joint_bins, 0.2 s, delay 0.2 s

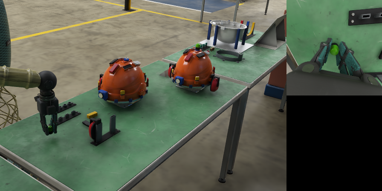R joints 148 84 18 116 -92 -75 -95, 558 -548 50, 0 0 -100, 83 55 0, 24. Torso joints 586. Base. Camera 949 -1878 875, 1 90 -43, 100 1 5

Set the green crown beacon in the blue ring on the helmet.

118 102 140 126 145 136 113 0 128 128 128 128
